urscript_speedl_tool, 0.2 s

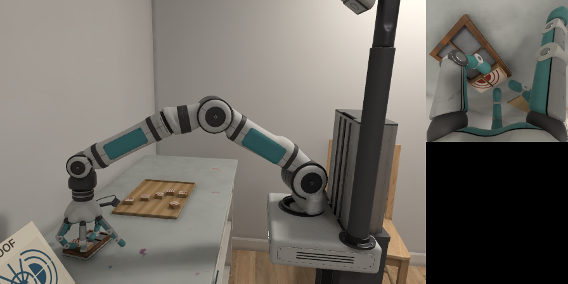R -381 533 846, -3 100 -7, -29 -7 -95, 46, tips 0 -31 133, 107 -35 134, 18 25 133, -18 25 133, -107 -35 134. Base. Camera 566, 0 24 97, 100 -1 0

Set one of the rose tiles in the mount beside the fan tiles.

speedl(in_tool([-0.022, 0.016, -0.079, -0.04, -0.12, -0.01]), a=5)
rq_move(180)
set_thumb([0.000, 0.000, 0.000])
set_index([-0.001, 0.000, 0.003])
set_middle([0.000, 0.000, 0.000])
set_ring([0.000, 0.000, 0.000])
set_little([0.001, 0.000, 0.003])
set_base([0.000, 0.000, 0.00])
